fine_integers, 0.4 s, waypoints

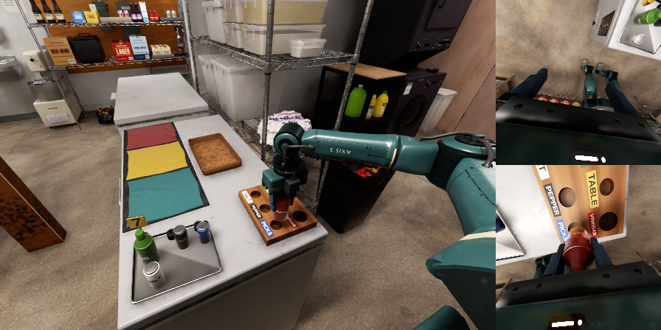R 464 -298 966, 0 -1 -100, 0 -100 1, 45. L 334 311 1184, 0 -1 -100, 1 -100 1, 110. Base. Head -24 36. Camera 110 -36 1407, 74 -33 -58, -41 -91 0
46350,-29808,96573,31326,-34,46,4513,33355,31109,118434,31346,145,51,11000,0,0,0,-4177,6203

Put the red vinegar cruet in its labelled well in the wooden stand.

46500,-36712,96044,31308,-52,53,3833,33317,31109,118437,31351,144,54,11000,-11,2,-1,-4177,6203
